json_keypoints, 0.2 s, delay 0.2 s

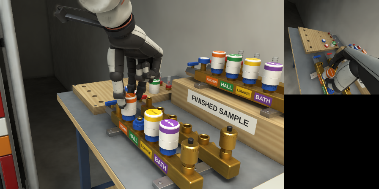R 528 -197 976, 0 0 -100, 91 42 0, 49, tips 21 31 176, 33 102 178, 9 101 177, -14 58 86, -31 56 78. Base. Camera 153 -672 1202, 62 70 -34, 75 -66 2
{"arm": {"points": [527.2, -196.5, 1096.4, 496.5, -211.3, 976.3, 559.0, -182.4, 976.4], "thumb": [21.2, 31.0, 175.9], "index": [33.1, 101.5, 177.7], "middle": [8.7, 101.0, 177.3], "ring": [-14.2, 57.7, 86.0], "little": [-31.1, 56.4, 78.2]}, "base": [0.0, 0.0, 0.000]}

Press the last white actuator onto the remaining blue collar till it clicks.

{"arm": {"points": [531.1, -193.9, 1121.3, 500.5, -208.7, 1001.2, 562.6, -179.3, 1001.4], "thumb": [21.1, 31.4, 176.9], "index": [34.2, 101.6, 178.0], "middle": [8.7, 101.9, 177.9], "ring": [-13.7, 56.1, 92.8], "little": [-29.7, 55.0, 83.3]}, "base": [0.0, 0.1, 0.000]}
